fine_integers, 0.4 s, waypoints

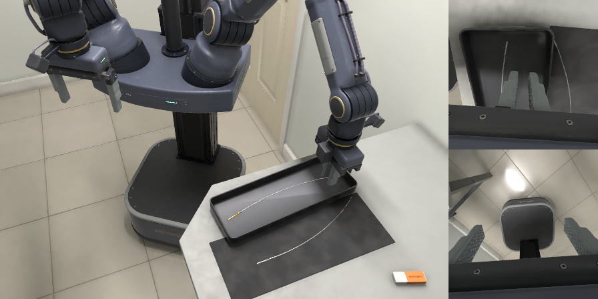R 445 5 241, 0 0 -100, 0 -100 0, 110. L 359 525 53, 0 0 -100, 82 57 0, 14. Camera 957 432 731, -66 -18 -73, -26 97 0
44510,485,24127,31400,10,-28,11000,35937,52450,5269,14469,27843,-1,1400

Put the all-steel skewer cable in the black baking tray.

44526,503,24121,31410,12,-19,11000,47852,50534,5287,11880,29091,-75,2200
